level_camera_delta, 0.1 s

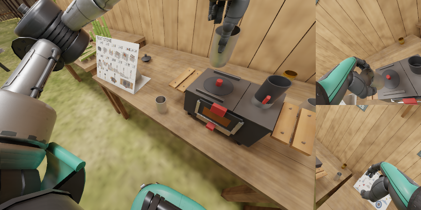R 559 44 -69, 19 89 42, 37 -46 81, 46, tips 16 16 124, 24 77 126, 6 77 125, -10 40 66, -21 40 59. L 160 135 322, 9 99 14, -46 17 -87, 47, tips 15 -10 125, 24 -72 126, 5 -71 125, -10 -43 56, -22 -42 51. Base. Head 26 37. Camera 522, -8 76 64, 99 11 0

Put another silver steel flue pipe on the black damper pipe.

R500500500500500500499t500500500i500500500l500500500 L519499492500503500485t504458489i497522493m500519492r500500500l501501500 B500500500
